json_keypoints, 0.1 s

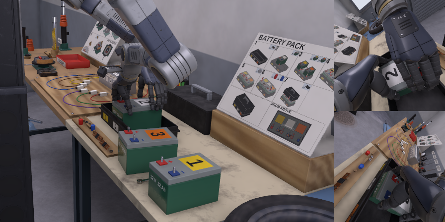R 269 208 89, 18 -2 -98, -14 99 -4, 96, tips 19 -8 124, 20 108 122, 4 105 125, -13 105 121, -28 107 100. L 356 220 95, -11 -7 -99, -15 99 -5, 96, tips 13 9 123, 22 -106 124, 4 -106 125, -12 -107 121, -28 -104 102. Base. Camera -116 -1052 534, 38 87 -32, 92 -38 6
{"right": {"points": [247.6, 209.8, 206.7, 277.6, 150.5, 91.1, 260.9, 265.2, 86.2], "thumb": [18.8, -8.5, 123.5], "index": [20.4, 108.5, 121.9], "middle": [4.0, 105.3, 125.3], "ring": [-13.2, 104.5, 121.3], "little": [-28.2, 106.5, 100.4]}, "left": {"points": [368.2, 229.0, 214.3, 346.7, 277.7, 92.1, 364.3, 163.3, 98.4], "thumb": [12.7, 9.4, 123.2], "index": [21.6, -106.4, 124.0], "middle": [4.4, -106.1, 125.5], "ring": [-12.3, -107.0, 121.2], "little": [-28.4, -103.9, 101.8]}, "base": [0.0, 0.0, 0.000]}

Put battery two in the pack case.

{"right": {"points": [247.3, 209.6, 205.8, 277.5, 149.7, 90.6, 260.9, 264.4, 85.1], "thumb": [17.8, -19.9, 119.1], "index": [21.4, 119.5, 113.9], "middle": [4.0, 113.3, 120.8], "ring": [-13.2, 113.3, 118.3], "little": [-28.2, 115.1, 93.9]}, "left": {"points": [367.1, 229.3, 212.9, 345.5, 278.7, 91.0, 363.0, 164.2, 96.7], "thumb": [14.2, 18.3, 120.2], "index": [21.6, -113.5, 120.4], "middle": [4.4, -114.6, 120.9], "ring": [-12.3, -114.4, 117.7], "little": [-28.4, -113.6, 95.3]}}
